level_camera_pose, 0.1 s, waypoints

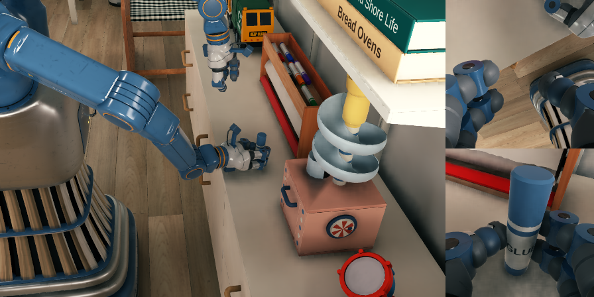R 118 761 1032, 84 19 51, 52 -4 -85, 18, tips 0 -20 115, 13 21 117, -17 20 117. L 23 587 1120, 17 98 7, -31 13 -94, 31, tips 0 27 116, 15 -26 117, -16 -26 118. Camera 805, 2 59 81, 100 -3 0
R530690508584519551552496415018t500500500i500500500m500500500 L506647530517598507469513406031t500500500i500500500m500500500

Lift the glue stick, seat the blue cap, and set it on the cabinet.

R530690508584519551552496415004t501521485i499481489m499480487 L506647530518598507469513406031i502500500m499500499
